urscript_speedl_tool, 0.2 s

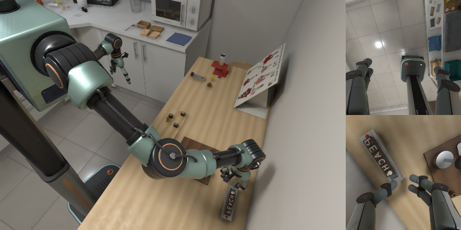R 267 813 336, -3 100 0, -65 -2 76, 24, tips 0 -21 145, 12 21 147, -12 18 146. L -302 799 995, 0 100 0, 76 0 -65, 126, tips 0 75 145, 12 -74 147, -12 -74 147. Base. Camera 1789, 2 76 65, 100 -3 0

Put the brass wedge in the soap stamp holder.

speedl(in_tool([-0.061, 0.256, -0.028, 0.04, -0.02, 0.26]), a=5) # right
rq_move(206) # right
set_thumb([0.000, 0.000, 0.000]) # right
set_index([0.000, 0.000, 0.000]) # right
set_middle([0.000, 0.006, 0.004]) # right
speedl(in_tool([0.000, 0.000, 0.000, 0.00, 0.00, 0.00]), a=5) # left
rq_move(0) # left
set_thumb([0.000, 0.000, 0.000]) # left
set_index([0.000, 0.000, 0.000]) # left
set_middle([0.000, 0.000, 0.000]) # left
set_base([0.000, 0.000, 0.00])
